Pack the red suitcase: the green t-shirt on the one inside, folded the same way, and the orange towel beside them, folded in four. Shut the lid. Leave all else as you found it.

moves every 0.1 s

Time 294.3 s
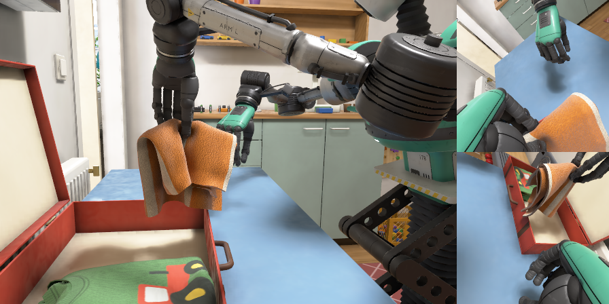C510 R506542465500600500447500415023t515528624i521565625m504565625r487566621l472568609e554509561 L480518408500600500514500401005t516468625i521448626m502448628r487453621l472451609e550499349

hold
hold
hold
L500499500
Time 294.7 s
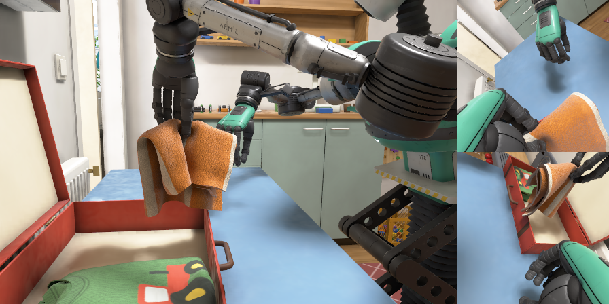C510 R506542465500600500447500415023t515528624i521565625m504565625r487566621l472568609e554509561 L480518408500600500514500401005t516468625i521448626m502448628r487453621l472451609e550499349

L497497497
L493494494
L490491491500500501500
L488491490
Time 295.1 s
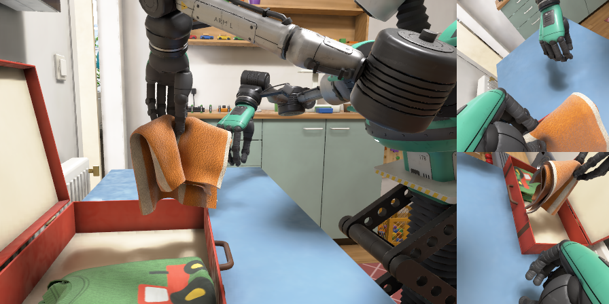C510 R506542465500600500447500415023t515528624i521565625m504565625r487566621l472568609e554509561 L478516406500600500514500401005t516468625i521448626m502448628r487453621l472451609e548497350

L488492487500500501500
L487494486500500501500
L486496484499500502500
L485499482
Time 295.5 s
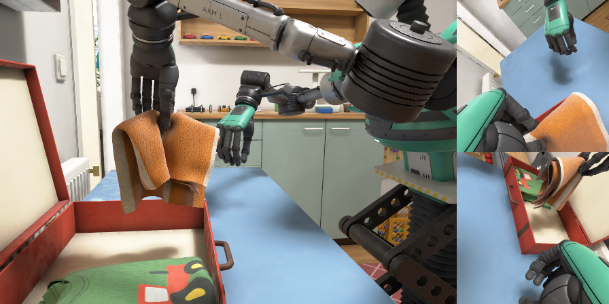C510 R506542465500600500447500415023t515528624i521565625m504565625r487566621l472568609e554509561 L471514399498600499514500401005t516468625i521448626m502448628r487453621l472451609e547495353

L484500479499500501500
L484502477499500501500
L484504476498500501500
L485506475498500502500
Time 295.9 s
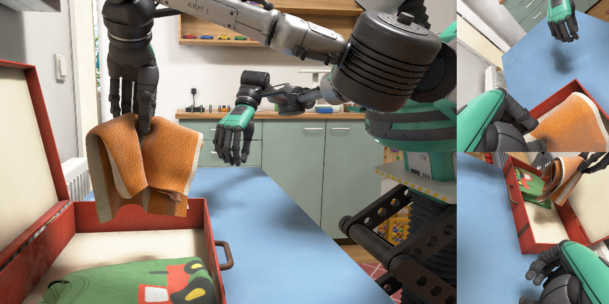C510 R506542465500600500447500415023t515528624i521565625m504565625r487566621l472568609e554509561 L465515390497600498514498401005t516468625i521448626m502448628r487453621l472451609e544492356

L487507476498500502500
L490508477498500501500
L494510480498500501500
L496514481497500501500
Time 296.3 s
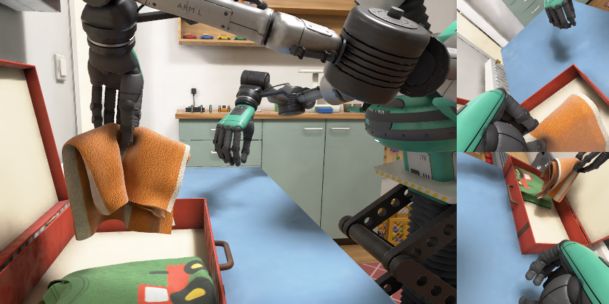C510 R506542465500600500447500415023t515528624i521565625m504565625r487566621l472568609e554509561 L461518382496600496514497401005t516468625i521448626m502448628r487453621l472451609e543490359

L498519483
L498521486498500501500
L499522491498500501500
L500521495498500501500
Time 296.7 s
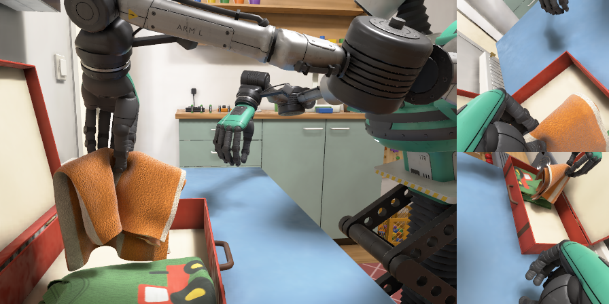C510 R506542465500600500447500415023t515528624i521565625m504565625r487566621l472568609e554509561 L460528376495600493514493401005t516468625i521448626m502448628r487453621l472451609e543493358

L500519499498500501500
L500518501
L500516502499500500500
L500513501
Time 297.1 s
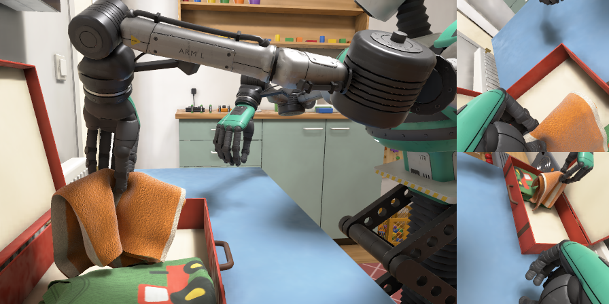C510 R506542465500600500447500415023t515528624i521565625m504565625r487566621l472568609e554509561 L460535376494599491514492401005t516468625i521448626m502448628r487453621l472451609e544497357

L500508501
hold
hold
hold
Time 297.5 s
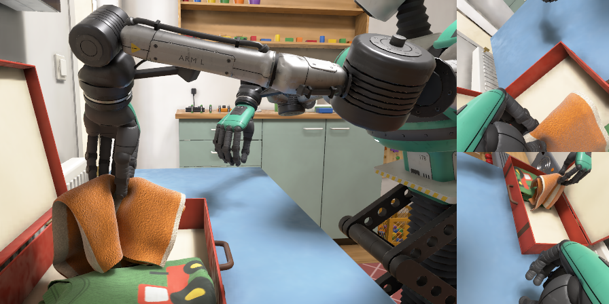C510 R506542465500600500447500415023t515528624i521565625m504565625r487566621l472568609e554509561 L460536376494599491514492401005t516468625i521448626m502448627r487453621l472451609e544498357

L501499500
hold
hold
hold
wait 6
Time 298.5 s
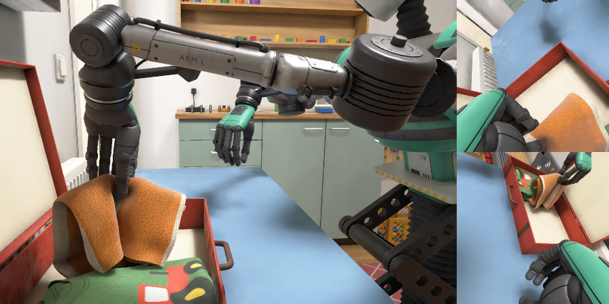C510 R506542465500600500447500415023t515528624i521565625m504565625r487566621l472568609e554509561 L460536376494599491514492401005t516468625i521448626m502448627r487453621l472451609e544498357

L500501504499500500500e498496500
L499503507
L499504509498500500500
L499505510498500500500
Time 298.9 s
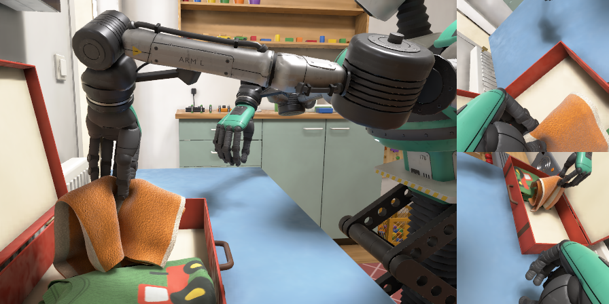C510 R506542465500600500447500415023t515528624i521565625m504565625r487566621l472568609e554508561 L460538379494599489514490401005t516468625i521448626m502449627r487453621l472451609e544497357

L498506512498500500500
L498507513498500500500
L499508514497500499500
L499509514497500499500
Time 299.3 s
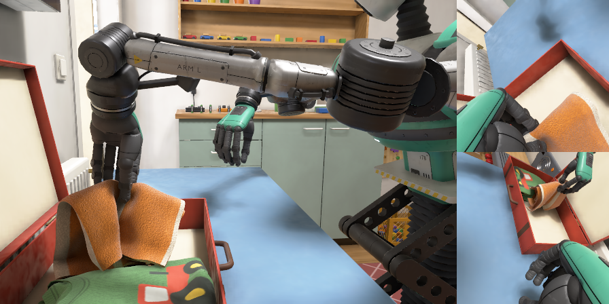C510 R506542465500600500447500415023t515528624i521565625m504565625r487566621l472568609e554508561 L459541384495599486514486402005t516468625i521448626m503449627r487453621l472451609e543498359

L498510514497500500500
L498511514497500500500
L498512514496500500500
L499512515496500499500
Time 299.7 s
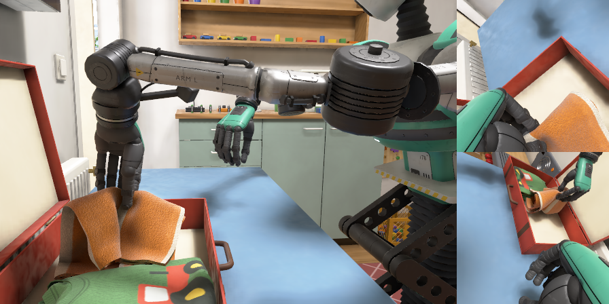C510 R506542465500600500447500415023t515528624i521565625m504565625r487566621l472568609e554508561 L458545389496598482514483402005t516468625i521448626m503449627r487453621l472451609e542500362

L498513515497500500500
L498513514497500500500
L498513514496500500500
L499513514496500499500
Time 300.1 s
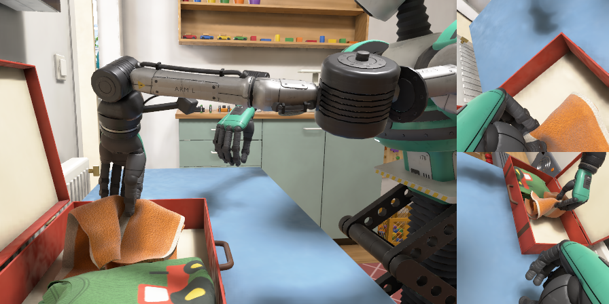C510 R506542465500600500447500415023t515528624i521565625m504565625r487566621l472568609e554508561 L457551395496597476514477404005t516468625i521448626m503449627r487453621l472451609e541501366

L499513513497500500500t505455477
L499513512497500500500
L499511511497500500500
L499510510497500500500
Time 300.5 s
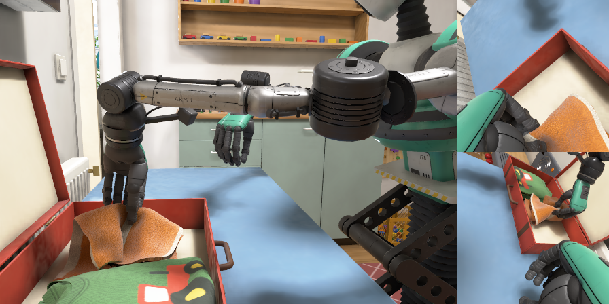C510 R506542465500600500447500415023t515528624i521565625m504565625r487566621l472568609e554508561 L457556400497596472513473405005t516468625i521448626m503449627r487453621l472451609e539503371

L499510509497500500500
L499510508497500500500
L499508508
L499506506498500500500
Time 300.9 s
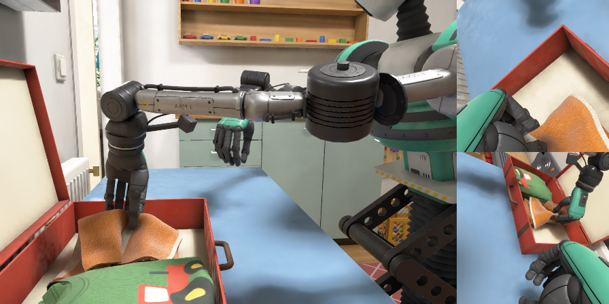C510 R506542465500600500447500415023t515528624i521565625m504565625r487566621l472568609e554508561 L457559402497595470513470405005t516468625i521448626m503449627r487453621l472451609e538504375

L500504504
L500501502
hold
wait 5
L500501502
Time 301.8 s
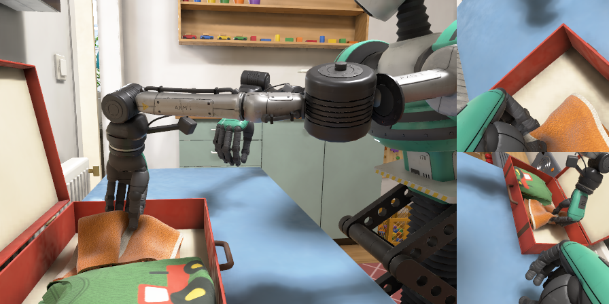C510 R506542465500600500447500415023t515528624i521565625m504565625r487566621l472568609e554508561 L456560403497595468513469406005t516468625i521448626m503449627r487453621l472451609e538504376

L500503504499500499500
L500505507
L500505508498500500500
L500506508498500500500
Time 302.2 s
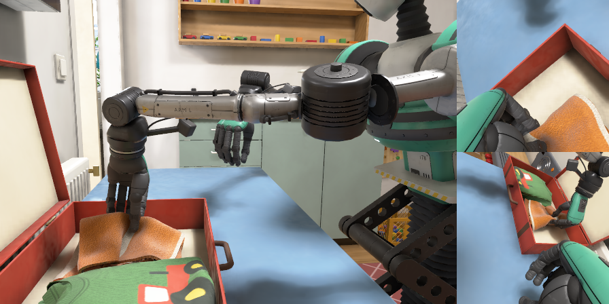C510 R506542465500600500447500415023t515528624i521565625m504565625r487566621l472568609e554508561 L456562405498595468513468406005t516468625i521448626m503449627r487453621l472451609e538504379

L500507508498500500500
L500508508
L500508508498500500500
L500508507
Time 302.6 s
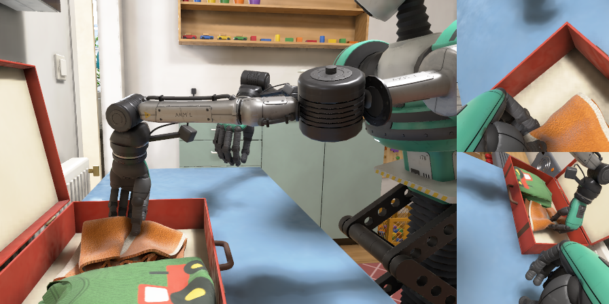C510 R506542465500600500447500415023t515528624i521565625m504565625r487566621l472568609e554508561 L456565408498594465513466407005t516468625i521448626m503449627r487453621l472451609e537505382

L500508506
L501507504499500500500
L500506504
hold
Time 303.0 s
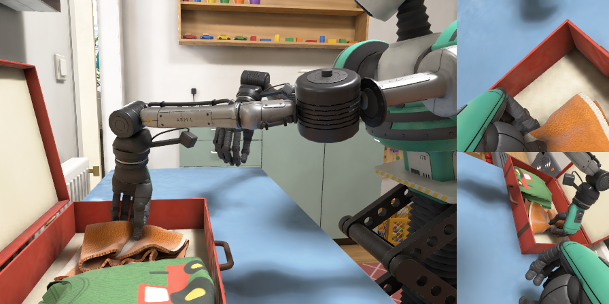C510 R506542465500600500447500415023t515528624i521565625m504565625r487566621l472568609e554508561 L456568410498593464513464407005t516468625i521448626m503449627r487453621l472451609e537505385

hold
hold
hold
hold
L501499500501500500500t504460481i498521490m502512493r500497501l499498501
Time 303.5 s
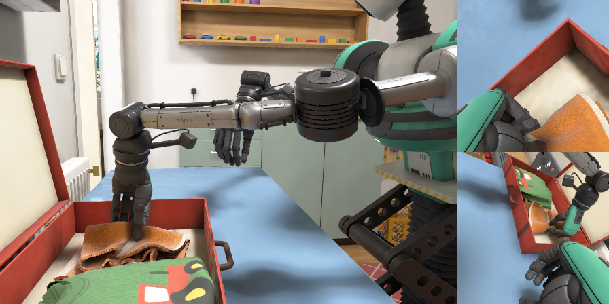C510 R506542465500600500447500415023t515528624i521565625m504565625r487566621l472568609e554508561 L456569411498593464513464407005t516468625i521448626m502449627r487453621l472451609e537505386

L501499499502500500500t501482493i500498500m501495498r499487502l497488502
L500499499503500500500t499509499i500479500m501476499r499472502l498475502
L500499499503500500500t499521500i500473499m502474499r500472500l501469499
L500499500503500501500t499526500i499475497m503480498r501479498
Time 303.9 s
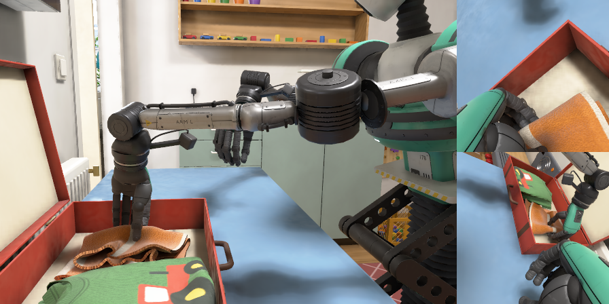C510 R506542465500600500447500415023t515528624i521565625m504565625r487566621l472568609e554508561 L456568411498595467513468406040t515480625i521425626m503426626r486424623l471422611e537506385

L501499499503500501500t500516500i500486498m502488499
Lt500505500i500496500r501495499l501496499
L500499499503500500500t500499500
L500499500503500500500
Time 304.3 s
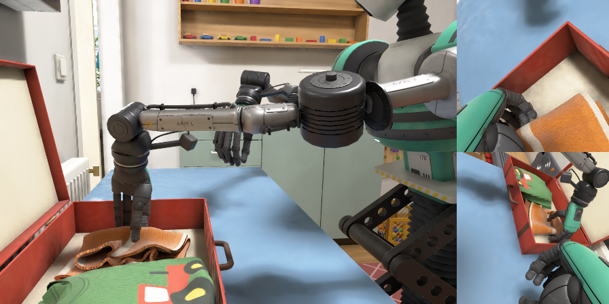C510 R506542465500600500447500415023t515528624i521565625m504565625r487566621l472568609e554508561 L456568410497596471513472405057t515489624i521417626m505418625r488417621l472415609e538507382

L500499499503500500500t500499500
L501499499503500501500
L500499499503500501500
L500499499503500500500
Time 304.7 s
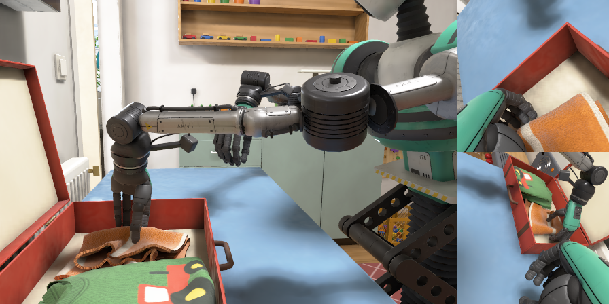C510 R506542465500600500447500415023t515528624i521565625m504565625r487566621l472568609e554508561 L456568410496597475513476404056t515489624i521418626m505417625r488417621l472415609e538508380

L500498499503500500500
hold
L501499499502500501500
hold
